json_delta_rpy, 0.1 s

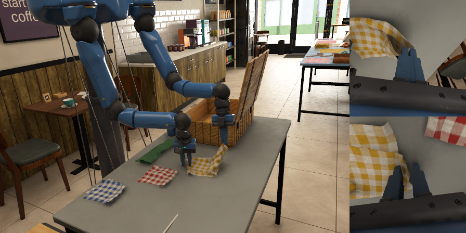R 459 -96 817, -6 14 -99, -93 -37 0, 20. L 616 -13 915, 14 -24 -96, 99 10 12, 2. Base. Camera 996 -1052 1451, -49 80 -34, 87 49 -7

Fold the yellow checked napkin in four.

{"right": {"position": {"x": -0.3, "y": -0.7, "z": 1.6}}, "left": {"grip": 0.00}}
